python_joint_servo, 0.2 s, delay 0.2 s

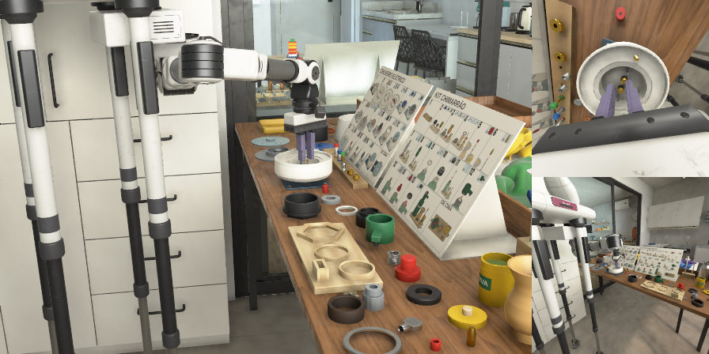R joints 104 102 -94 134 -85 79 -72, 520 -210 76, 1 -1 -100, -98 -20 -1, 19. Torso joints 613. Base. Camera -273 -1662 527, 40 87 -29, 90 -43 -3
arm.servo_j([1.806, 1.777, -1.642, 2.334, -1.478, 1.372, -1.263])
arm.gripper.move(0.019)
torso.move(0.613)
base.move(0.000, 0.000, 0.000)

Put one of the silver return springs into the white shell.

arm.servo_j([1.538, 1.791, -1.638, 2.100, -1.419, 1.401, -1.122])
arm.gripper.move(0.022)
